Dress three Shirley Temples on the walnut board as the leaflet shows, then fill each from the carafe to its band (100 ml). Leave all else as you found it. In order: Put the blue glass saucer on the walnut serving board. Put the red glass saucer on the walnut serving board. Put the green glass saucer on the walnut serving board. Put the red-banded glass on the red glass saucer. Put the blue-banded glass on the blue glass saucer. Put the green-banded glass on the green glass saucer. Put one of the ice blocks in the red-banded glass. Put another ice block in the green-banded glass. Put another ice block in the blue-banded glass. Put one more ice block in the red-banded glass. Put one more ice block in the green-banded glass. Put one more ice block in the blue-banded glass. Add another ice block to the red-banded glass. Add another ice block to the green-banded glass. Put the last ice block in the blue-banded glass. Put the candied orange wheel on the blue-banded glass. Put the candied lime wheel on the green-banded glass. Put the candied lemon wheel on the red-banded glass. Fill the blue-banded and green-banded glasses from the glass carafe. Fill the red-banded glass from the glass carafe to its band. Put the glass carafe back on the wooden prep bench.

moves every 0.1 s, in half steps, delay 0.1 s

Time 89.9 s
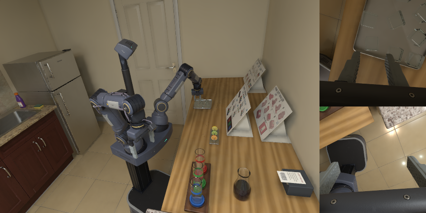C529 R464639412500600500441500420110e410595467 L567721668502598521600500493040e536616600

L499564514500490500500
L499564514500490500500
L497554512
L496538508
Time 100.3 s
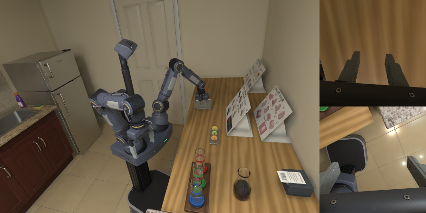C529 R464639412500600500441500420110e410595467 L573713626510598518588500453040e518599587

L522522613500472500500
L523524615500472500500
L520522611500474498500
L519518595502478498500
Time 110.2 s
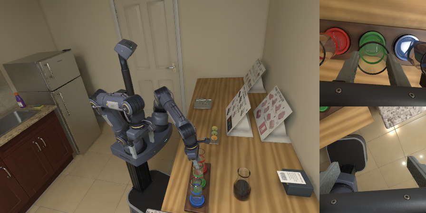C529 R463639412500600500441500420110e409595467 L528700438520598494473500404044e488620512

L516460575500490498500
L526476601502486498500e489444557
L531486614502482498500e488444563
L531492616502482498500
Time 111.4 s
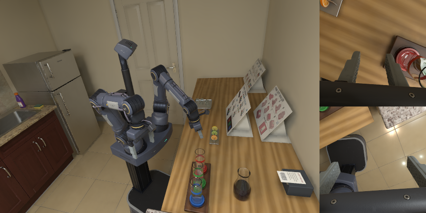C529 R463639412500600500441500420110e410595467 L544695498526597503504502400040e486595546

L531512616502484496500
L529514615502482496500
L528514613502482498500
L529512615502484498500
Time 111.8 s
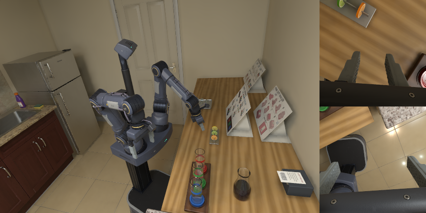C529 R464639412500600500441500420110e410595467 L550698521527596507516503401040e488592557

L529512617502484496500
L529512615502484496500
L529514617502482496500e512498531
L531514616502482496500e514500527
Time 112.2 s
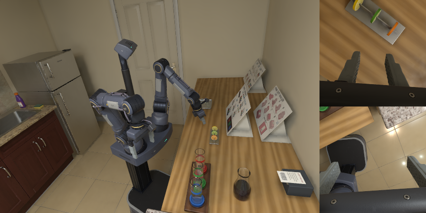C529 R464639412500600500441500420110e410595467 L557701544528595511527503404040e491591567

L528512613502482496500
L529512617502482496500
L529512615502482496500
L528514613502484498500
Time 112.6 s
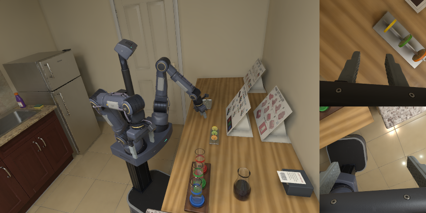C529 R464639412500600500441500420110e410595467 L563704568528595515539503408040e495591574

L528514613502484498500
L528514613502484496500
L529514615502484496500
L531516614502482496500
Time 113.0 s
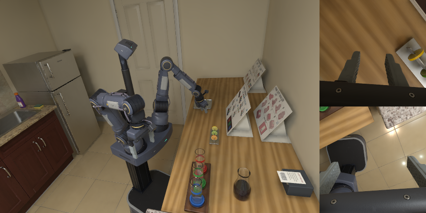C529 R464639412500600500441500420110e410595467 L569707591528594519550503413040e502592580

L528516613502482496500
L529518615502482496500
L526518613502484496500
L527518617502484498500
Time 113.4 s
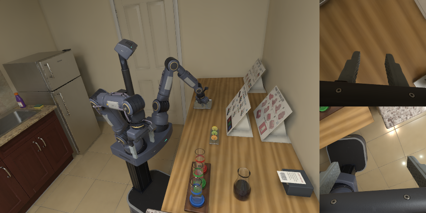C529 R464639412500600500441500420110e410595467 L576711614528593523560502420040e511596584

L526518613502484498500
L527518615502482496500
L527518615502482496500
L524518613502484496500
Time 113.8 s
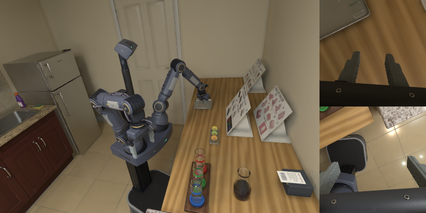C529 R464639412500600500441500420110e410595467 L582715637526593527569502428040e522603592

L524520613502484496500
L524520611502484496500
L521516595502486498500
L516512573502488498500
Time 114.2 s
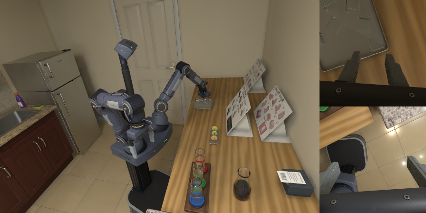C529 R464639412500600500441500420110e410595467 L588719660525592531577500436040e532612601

L508504540
L501500516
hold
hold
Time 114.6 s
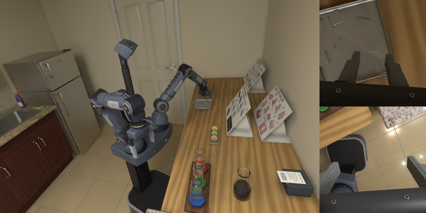C529 R464639412500600500441500420110e410595467 L591721670524591533580500440040e535618606

hold
hold
L496498498
hold
L496498498
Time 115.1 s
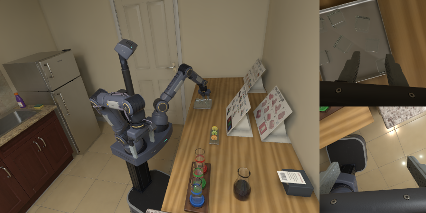C529 R464639412500600500441500420110e410595467 L590721670524591533580500440040e535618606

hold
hold
hold
L503520510
L509544518
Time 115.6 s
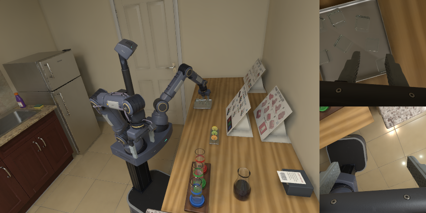C529 R464639412500600500441500420110e410595467 L590721670524591533580500440040e535618605

L513560523500502500500
L515558523
L511548519
L507536514
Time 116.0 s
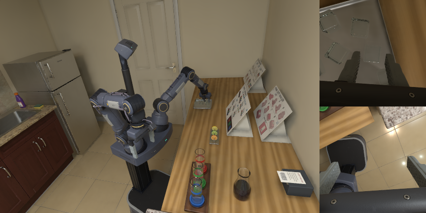C529 R464639412500600500441500420110e410595467 L593733674524591532580500439040e540626610

L502518506
hold
hold
L498496500500502500486
hold
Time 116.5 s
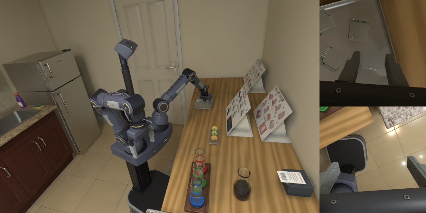C529 R464639412500600500441500420110e410595467 L594737675524591533580500439040e542630612

hold
hold
hold
hold
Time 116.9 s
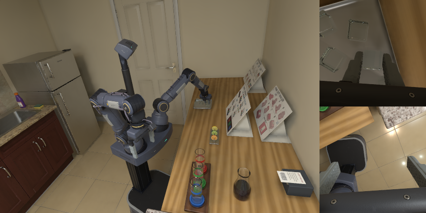C529 R464639412500600500441500420110e410595467 L594737675525591532579500439032e542630613

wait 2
L498470500
L496442496
L490432471500508498500
L481446441500516500500
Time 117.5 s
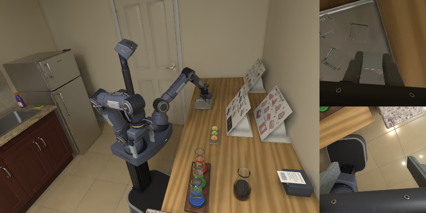C529 R464639412500600500441500420110e410595467 L594731675525591532579500439031e540627611

L477458413500526500500
L474466397500530500500
L472472391498532500500
L472472391498532500500
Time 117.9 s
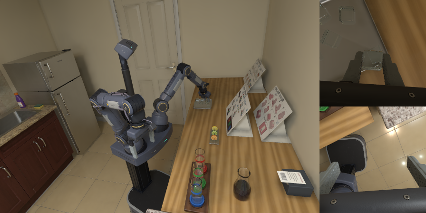C529 R464639412500600500441500420110e410595467 L590722659530591528568500427031e531614605

L470474390498534500500
L470474392500534500500
L472472389500534500500
L472472387500534500500
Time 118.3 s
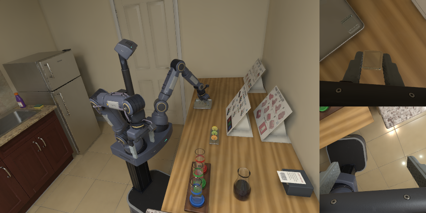C529 R464639412500600500441500420110e410595467 L585717637536591520549500413031e520604600

L470474392498532502500
L470474388498532502500
L470474390498532500500
L470476388500534500500
